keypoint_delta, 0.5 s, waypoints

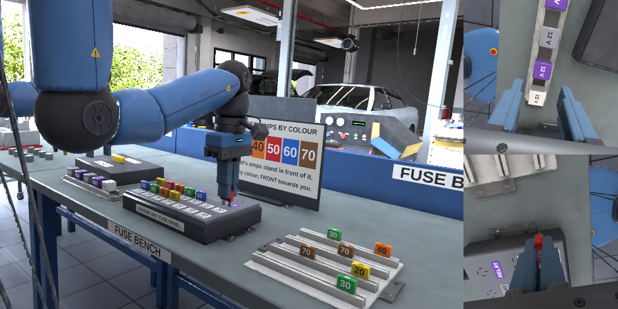R 1 198 687, 1 100 0, -65 0 -76, 8. L -382 193 1004, 0 100 0, 65 0 76, 44. Base. Camera 1176, 1 18 98, 100 -5 0

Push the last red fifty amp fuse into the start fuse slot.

R420507580494501496504501508 L500500500 B500500500
